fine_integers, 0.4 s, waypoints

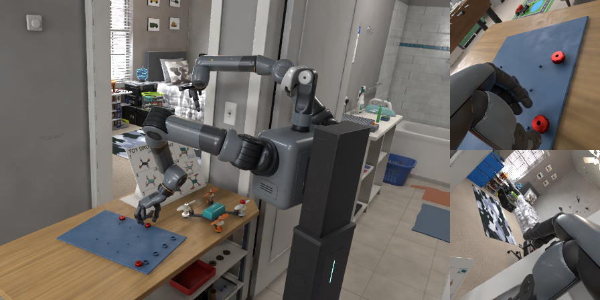R 685 -26 470, 24 -36 -90, 86 -36 37, 96, tips 17 -13 122, 29 106 123, 6 107 125, -18 107 121. L 489 332 45, 1 1 -100, -31 -95 -1, 33, tips 17 -22 123, 26 -72 125, 6 -72 124, -13 -40 67. Base. Camera -689 1024 828, 70 -64 -32, -65 -75 8
68519,-2628,47022,22770,14475,167,9600,1686,-1272,12193,2906,10599,12348,560,10703,12460,-1797,10682,12107,48897,33152,4511,-30900,4965,-207,3341,1682,-2200,12349,2577,-7159,12464,560,-7225,12438,-1309,-4005,6672,0,0,0

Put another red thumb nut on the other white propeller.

68520,-2648,46992,22769,14476,165,9600,1682,-1267,12195,2905,10594,12351,560,10697,12462,-1797,10676,12109,49588,32810,2196,-30885,4824,-327,3336,1693,-2229,12349,2614,-7193,12464,560,-7229,12434,-1309,-3994,6703,3,1,3
